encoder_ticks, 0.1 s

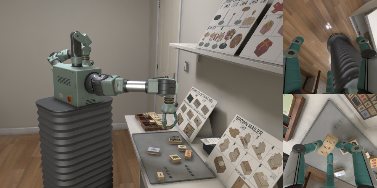R joints 104 70 -117 112 -117 89 -50, 415 -399 911, 0 0 -100, -43 -91 0, 38, tips 0 -30 147, 21 14 145, -21 14 145. L joints 111 73 -78 133 -115 138 -28, 303 330 1114, 0 0 -100, 76 -65 0, 142, tips 0 82 147, 71 -41 147, -71 -41 147. Torso joints 372. Base. Camera -797 -1339 1507, 69 68 -25, 70 -71 2
3235,2845,712,3322,712,3065,1476,38,0,-30,147,21,14,145,-21,14,145,3308,2873,1162,3558,735,3620,1734,142,0,82,147,71,-41,147,-71,-41,147,372,0,0,2048

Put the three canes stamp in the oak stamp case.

3241,2763,715,3323,737,3055,1292,22,0,-24,145,17,10,144,-18,10,144,3308,2873,1162,3559,735,3621,1735,142,0,82,147,71,-41,147,-71,-41,147,372,0,0,2048
